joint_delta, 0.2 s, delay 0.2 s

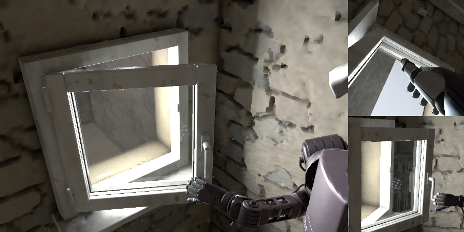R joints -19 30 -18 134 -63 -67 1, 385 -302 1191, 37 -92 -15, 92 33 23, 0, tips 54 80 67, 20 68 88, 4 71 93, -11 66 89, -26 57 77. Torso joints 928. Camera 318 524 1898, 16 -87 -47, -99 -17 -2

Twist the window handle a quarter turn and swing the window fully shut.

R459466533519471493342500t500500500i500501500m500500500r500501501l500500500
